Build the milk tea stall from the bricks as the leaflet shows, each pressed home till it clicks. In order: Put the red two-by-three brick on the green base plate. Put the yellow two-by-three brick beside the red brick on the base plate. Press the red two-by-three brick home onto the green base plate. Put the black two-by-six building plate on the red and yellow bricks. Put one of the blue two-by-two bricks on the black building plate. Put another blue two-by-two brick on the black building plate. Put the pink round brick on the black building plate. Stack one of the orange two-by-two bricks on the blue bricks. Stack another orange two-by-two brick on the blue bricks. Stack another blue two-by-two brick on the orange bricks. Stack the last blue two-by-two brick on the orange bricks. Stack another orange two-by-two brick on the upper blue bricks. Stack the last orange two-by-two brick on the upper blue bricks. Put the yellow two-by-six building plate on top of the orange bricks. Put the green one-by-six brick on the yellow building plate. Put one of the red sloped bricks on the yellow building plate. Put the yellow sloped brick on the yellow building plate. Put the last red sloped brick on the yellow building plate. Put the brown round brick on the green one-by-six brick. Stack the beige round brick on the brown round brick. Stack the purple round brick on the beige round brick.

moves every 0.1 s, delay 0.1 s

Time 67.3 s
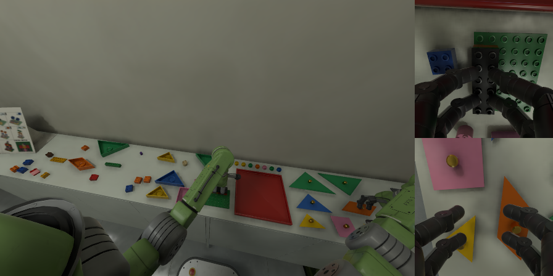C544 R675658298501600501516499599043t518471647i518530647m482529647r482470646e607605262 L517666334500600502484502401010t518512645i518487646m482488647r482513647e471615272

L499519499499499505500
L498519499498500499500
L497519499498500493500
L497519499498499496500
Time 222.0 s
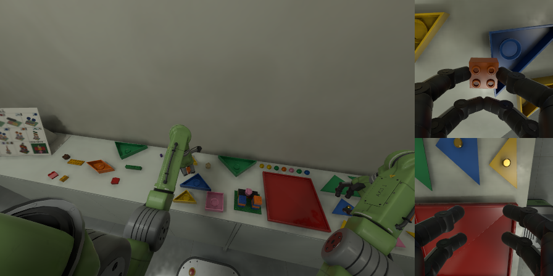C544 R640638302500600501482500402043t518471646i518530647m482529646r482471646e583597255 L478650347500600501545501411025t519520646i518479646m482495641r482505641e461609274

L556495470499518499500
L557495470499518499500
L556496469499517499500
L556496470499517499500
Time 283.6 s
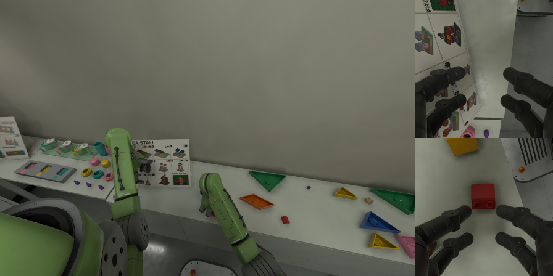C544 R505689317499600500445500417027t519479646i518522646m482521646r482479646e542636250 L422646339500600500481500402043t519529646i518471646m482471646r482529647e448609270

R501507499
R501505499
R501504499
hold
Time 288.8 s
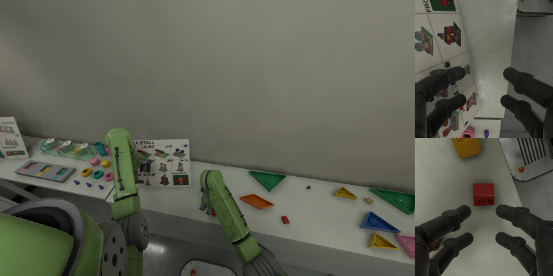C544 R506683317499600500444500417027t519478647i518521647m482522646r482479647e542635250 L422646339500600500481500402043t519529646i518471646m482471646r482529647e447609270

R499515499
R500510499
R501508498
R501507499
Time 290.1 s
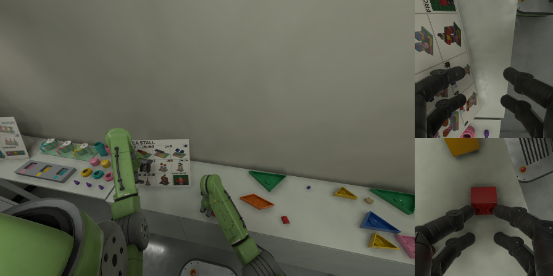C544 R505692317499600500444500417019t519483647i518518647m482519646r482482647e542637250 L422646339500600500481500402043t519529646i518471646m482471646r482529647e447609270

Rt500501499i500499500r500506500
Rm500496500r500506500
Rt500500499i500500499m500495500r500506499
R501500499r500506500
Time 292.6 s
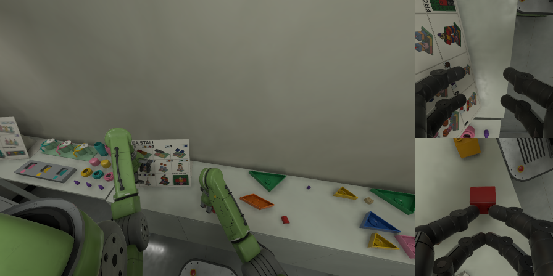C544 R505679317499600500444500417010t519488645i518514645m482507646r482496646e541634251 L422646339500600500481500402043t519529646i518471646m482471646r482529647e447609270

Rt500516493i500477489m500475486r500525485
Rt500517492i500476488m500474485r500526484
R504498499500497500500t500517491i500475487m500473484r500527483
R509494499500491500500t500518491i500474486m500472483r500528482
R514490498500483500500t500519490i500473485m500471482r500529481
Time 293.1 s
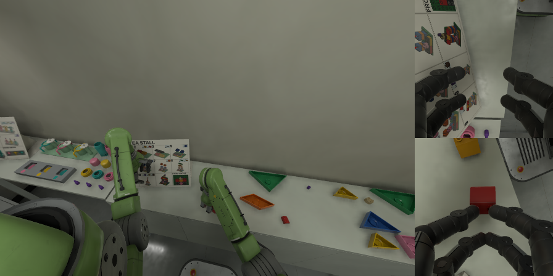C544 R506679317499600500445500416010t519488646i518514645m482506646r482497646e541633251 L422646339500600500481500402043t519529646i518471646m482471646r482529647e447609270

R518488498500476500500t500520489i500472484m500470481r500530480
R520487498500470500500t500521489i500471483m500469480r500531479
R523485498501466500500t500521488i500470482m500468479r500532478
R524484497501463499500t500522488i500468482m500467478r500533477
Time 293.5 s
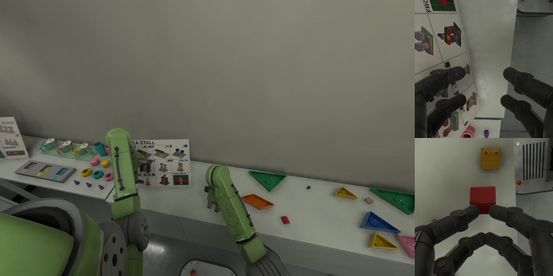C544 R512674317499600500476500403010t519488646i518514645m482506646r482497646e544631249 L422646339500600500481500402043t519529646i518471646m482471646r482529647e447609270

R524484497500462499500t500523487i500467481m500466477r500534476
R524484498500462499500t500524487i500466480m500465476r500535475
R524484498500463499500t500524486i500465479m500465475r500536474
R524484498500463500500
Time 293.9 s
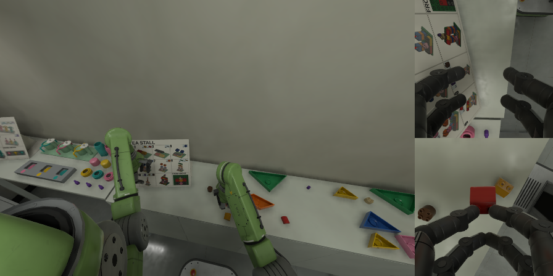C544 R522668316499600501530501404010t519488646i518514646m482506646r482497646e547626246 L422646339500600500481500402043t519529646i518471646m482471646r482529647e447609270

R524484498500463500500
R523485497500464499500
R521486497500467499500
R518488498500472499500
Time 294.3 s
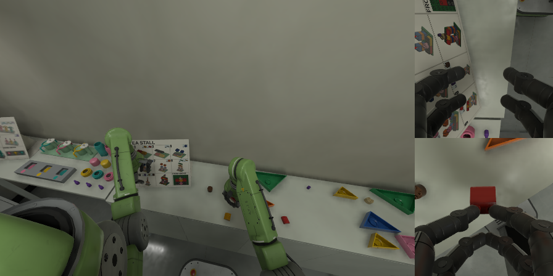C544 R532661316499600500574501433009t519488645i518514646m482506646r482497646e549619243 L422646339500600500481500402043t519529646i518471646m482471646r482529647e447609270

R515489498500479500500
R511492498500487500500
R506496499500494500500
hold
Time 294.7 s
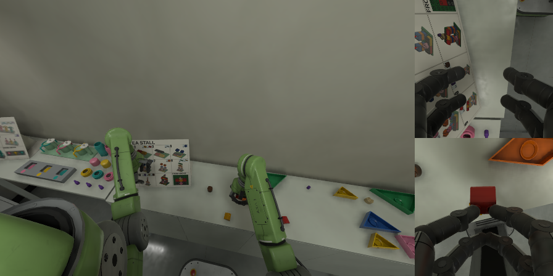C544 R539657315499600500592501460009t519488645i518514646m482506646r482497646e550614242 L422646339500600500481500402043t519529646i518471646m482471646r482529647e447609270

R500500499
hold
hold
B500497500
B500492500
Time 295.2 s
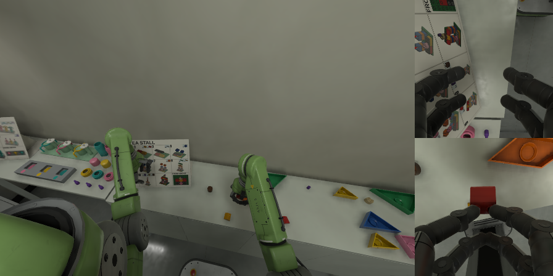C544 R539657315499600500592501461009t519488645i518514646m482506646r482497646e550614242 L422646339500600500481500402043t519529646i518471646m482471646r482529647e447609270

B500487500
B500483500
B500478500
B500474500
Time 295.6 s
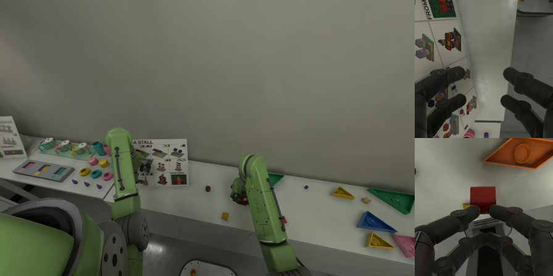C544 R540657315500600500592500461009t519488645i518514646m482506646r482497646e552614241 L423646339500600500481500402043t519529646i518471646m482471646r482529647e448609270

B500470499
B501467499
B501462500
B500459500
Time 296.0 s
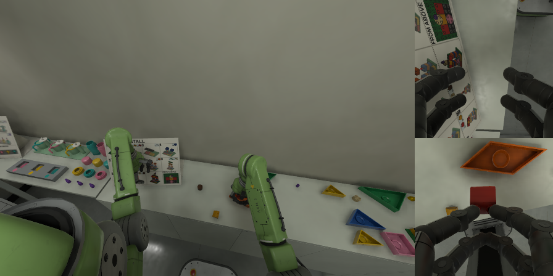C544 R539657315500600500592500461009t519488645i518514646m482506646r482497646e551614242 L423646339500600500481500402043t519529646i518471646m482471646r482529647e448609270

B500455500
B500452499
B500448499
B500445499
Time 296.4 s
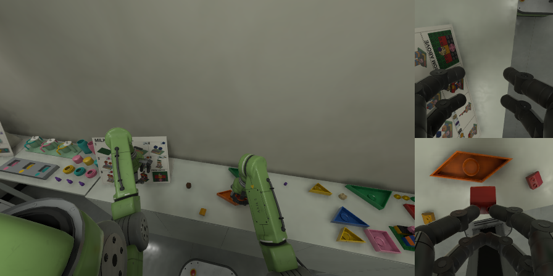C544 R539657315500600500592500461009t519488645i518514646m482506646r482497646e551614241 L423646339500600500481500402043t519529646i518471646m482471646r482529647e448609270

B501443500
B501440500
B501437499
B500435499
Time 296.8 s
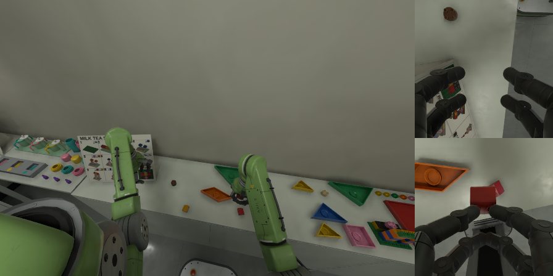C544 R539657315500600500592501461009t519488645i518514646m482506646r482497646e551614242 L423646339500600500481500402043t519529646i518471646m482471646r482529647e448609270

B500434499
B500432500
B501430500
B501429499
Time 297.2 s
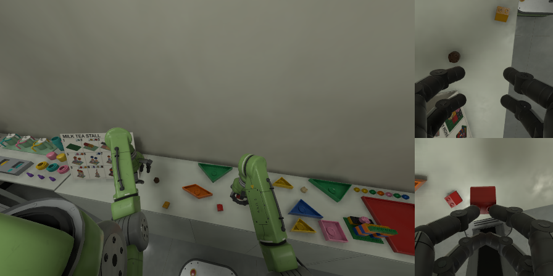C544 R539657315499600500592501461009t519488645i518514646m482506646r482497646e551614241 L422646339500600500481500402043t519529646i518471646m482471646r482529647e447609270

B501428499
B500428499
B500427499
B500427499
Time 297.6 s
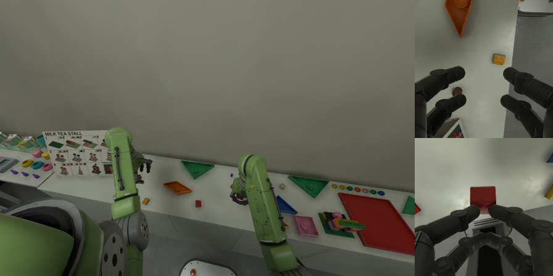C544 R539657315499600500592501461009t519488645i518514646m482506646r482497646e550614241 L422646339500600500481500402043t519529646i518471646m482471646r482529647e447609270

B501427500
B501428500
B501429499
B500429499
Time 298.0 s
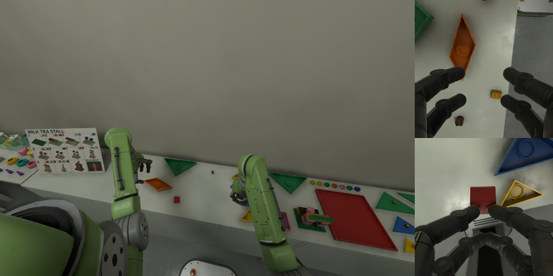C544 R539657316499600500592501461009t519488645i518514646m482506646r482497646e550614242 L422646339500600501481501402043t519529646i518471646m482471646r482529647e447609271

B500430499
B500432499
B501434499
B501436500
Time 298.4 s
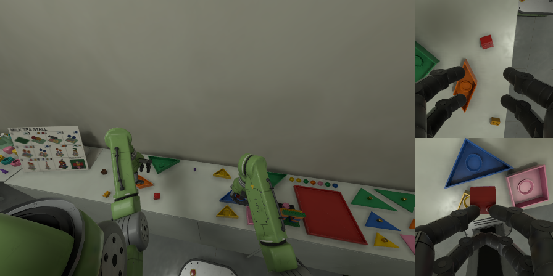C544 R539657315499600500592501461009t519488645i518514646m482506646r482497646e550614241 L422646339500600500481500402043t519529646i518471646m482471646r482529647e447609270

B501438500
B500441499
B500443499
B500446499
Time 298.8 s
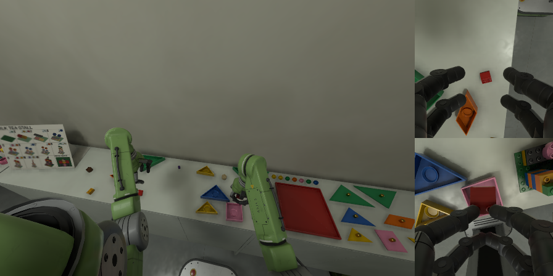C544 R539657315499600500592501461009t519488645i518514646m482506646r482497646e550614242 L422646339500600500481500402043t519529646i518471646m482471646r482529647e447609270

B501449500
B501453500
B500456500
B500460499
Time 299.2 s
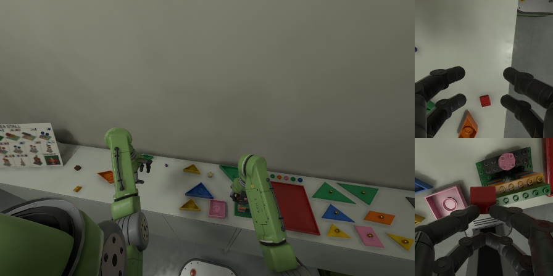C544 R539657316499600500592501461009t519488645i518514646m482506646r482497646e550614242 L422646339500600501481501402043t519529646i518471646m482471646r482529647e447609271

B500464499
B500468500
B500472500
B500476500
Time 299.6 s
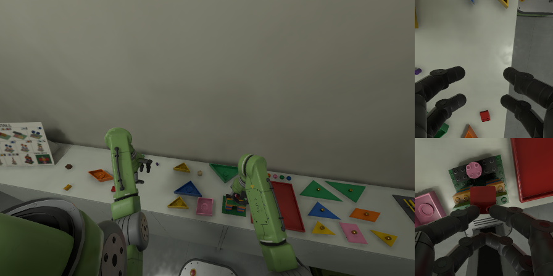C544 R539657315499600500592501461009t519488645i518514646m482506646r482497646e550614242 L422646339500600500481500402043t519529646i518471646m482471646r482529647e447609270

B500480500
B500484500
B501489500
B500493500
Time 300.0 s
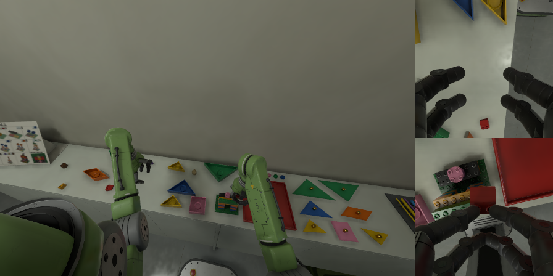C544 R539657315499600500592501461009t519488645i518514646m482506646r482497646e550614242 L422646339500600500481500402043t519529646i518471646m482471646r482529647e447609270

hold
hold
R498500499500499500500
R496503501500494500500
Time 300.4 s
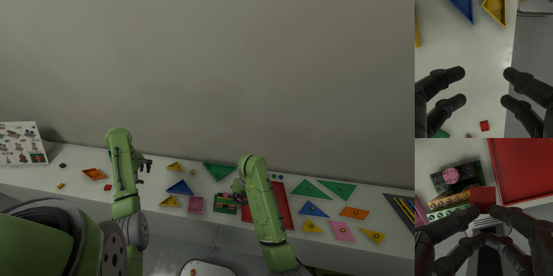C544 R539657315499600500592501461009t519488645i518514646m482506646r482497646e550614241 L422646339500600500481500402043t519529646i518471646m482471646r482529647e447609270

R494507502500488500500
R493509503500485500500
R493508503500485500500
R494506502501489500500
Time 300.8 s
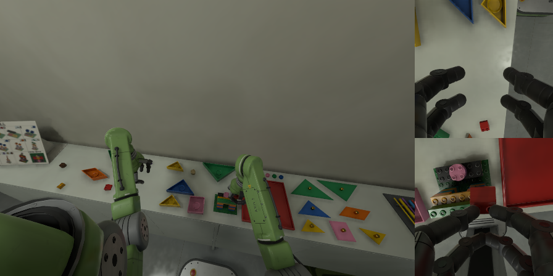C544 R537659317500600500597500475009t519489645i518514646m482506646r482497646e550615243 L422646339500600500481500402043t519529646i518471646m482471646r482529647e447609270

R495505500501493500500
hold
hold
R501500499
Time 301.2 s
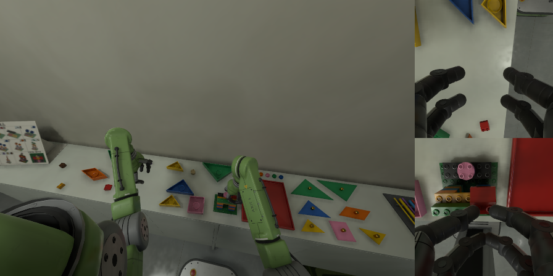C544 R534662317500600500599500487009t519489645i518514646m482506646r482497646e549615243 L422646339500600500481500402043t519529646i518471646m482471646r482529647e447609270

hold
hold
R500502500500501500500
R500504501500502500500
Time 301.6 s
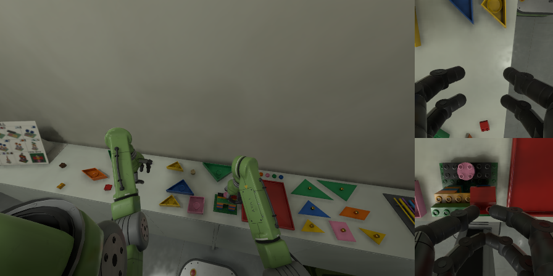C544 R535662318500600500599500486009t519489645i518514646m482506646r482497646e549615243 L422646339500600500481500402043t519529646i518471646m482471646r482529647e447609270

R500507500
R500510499
R501510498
R501508497
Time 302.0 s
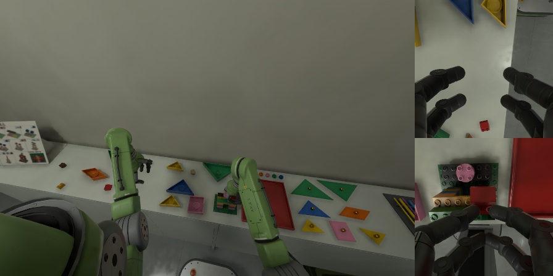C544 R534665318500600500599500485009t519489645i518514646m482506646r482497646e549617244 L422646339500600500481500402043t519529646i518471646m482471646r482529647e447609270

R500506497
R500503497
R500502497
R500503498
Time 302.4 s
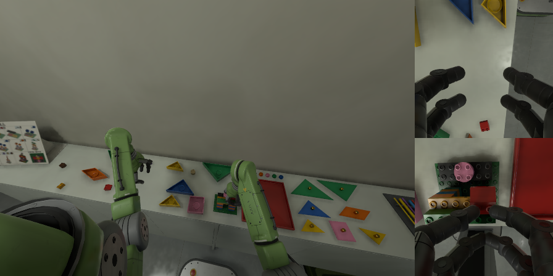C544 R534668317500600500599500485009t519489645i518514646m482506646r482497646e550619243 L422646339500600500481500402043t519529646i518471646m482471646r482529647e447609270

hold
R500501500
R501501499
R502500499
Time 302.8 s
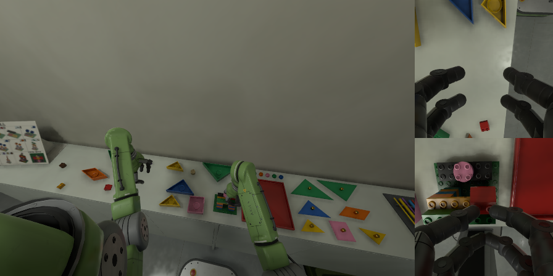C544 R534668317500600500599500485009t519489645i518514646m482506646r482497646e550619243 L422646339500600500481500402043t519529646i518471646m482471646r482529647e447609270

R502501499
R501502499
R500503499
R500505499
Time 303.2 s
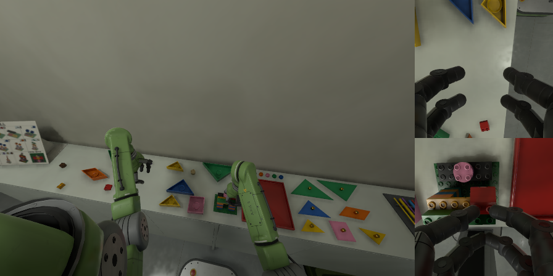C544 R535668317500600500599500485009t519489645i518514646m482506646r482497646e550619243 L422646339500600500481500402043t519529646i518471646m482471646r482529647e447609270

R500507499
R500506499
R502506498500500504500
R503506498499500506500
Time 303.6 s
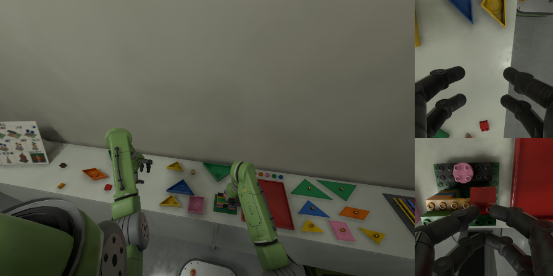C544 R534669318500600501599500485010t519489645i518514646m482506646r482497646e550620243 L422646339500600500481501402043t519529646i518471646m482471646r482529647e447609271

R500506499498500498500
R497506499497500490500
R498506499498500494500
R501506499499500503500
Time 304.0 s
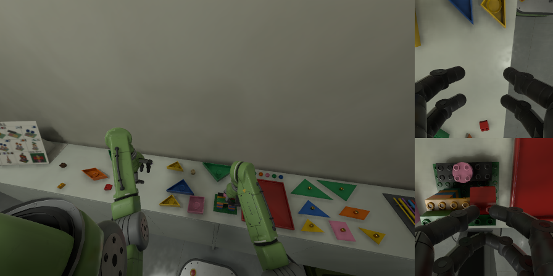C544 R534669318503600500599497484010t519489645i518514646m482506646r482497646e549619244 L422646339500600501481501402043t519529646i518471646m482471646r482529647e447609271

hold
hold
hold
hold
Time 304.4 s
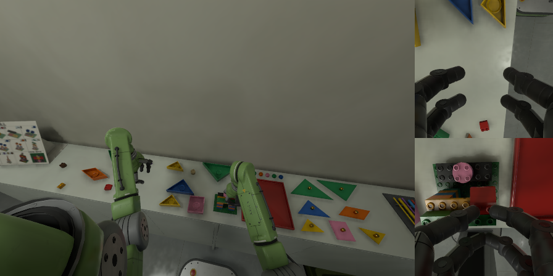C544 R534669318501600501599499484010t519489645i518514646m482506646r482497646e549620244 L422646339500600501481501402043t519529646i518471646m482471646r482529647e447609271

R501503499t500521489i500468481m500468479r500531478
R501500499t500509495i500482491m500485490r500513490
Rt500495500i500500499m500507499r500490499
R501499499t500490502i500508501m500515501r500482501
R500496499t500489502i500509501
